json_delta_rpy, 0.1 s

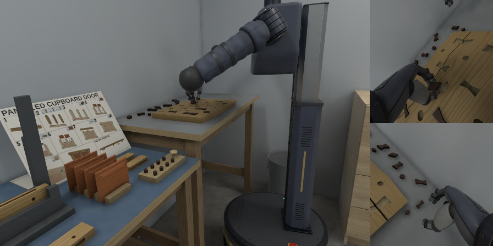R 470 -385 973, 0 0 -100, 100 0 0, 50, tips 15 14 124, 23 80 125, 6 79 125, -10 40 66, -21 39 60. L 430 -49 906, 5 -3 -100, -83 56 -5, 20, tips 15 -29 124, 24 -64 125, 6 -64 125, -9 -41 58, -21 -40 52. Base. Camera 92 1173 1133, 30 -91 -27, -95 -30 -5

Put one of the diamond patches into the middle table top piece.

{"left": {"position": {"x": -3.5, "y": -2.7, "z": 0.1}, "rotation": {"roll": -0.1, "pitch": 0.0, "yaw": 6.1}, "grip": 0.05, "thumb": {"thumb_x": 0.1, "thumb_y": -1.2, "thumb_z": 0.0}, "ring": {"ring_x": -0.4, "ring_y": -0.8, "ring_z": -1.0}, "little": {"little_x": -0.3, "little_y": -0.9, "little_z": -1.0}}}
